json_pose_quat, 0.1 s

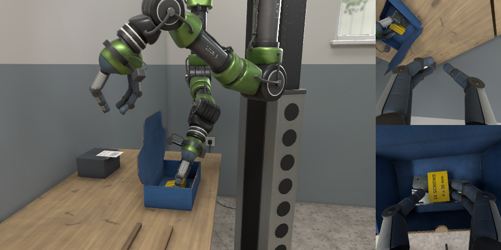R 287 106 39, 29 -17 -94, -50 -87 0, 52, tips 0 -35 146, 12 34 147, -12 34 146. L 481 221 305, 15 -40 -91, 96 28 3, 18, tips 0 18 146, 12 -17 147, -12 -17 147. Base. Camera 537 850 396, -34 -91 -22, -94 35 0
{"right": {"position": [0.287, 0.106, 0.039], "rotation": [0.045, 0.952, -0.252, 0.167], "gripper": 0.052, "thumb": [0.000, -0.035, 0.146], "index": [0.012, 0.034, 0.147], "middle": [-0.012, 0.034, 0.146]}, "left": {"position": [0.481, 0.221, 0.305], "rotation": [0.184, 0.590, 0.778, -0.117], "gripper": 0.018, "thumb": [0.000, 0.018, 0.146], "index": [0.012, -0.017, 0.147], "middle": [-0.012, -0.017, 0.147]}, "base": [0.000, 0.000, 0.000]}

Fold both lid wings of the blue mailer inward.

{"right": {"gripper": 0.056, "thumb": [0.000, -0.037, 0.146], "index": [0.012, 0.036, 0.147], "middle": [-0.012, 0.036, 0.146]}, "left": {"position": [0.481, 0.222, 0.305]}}
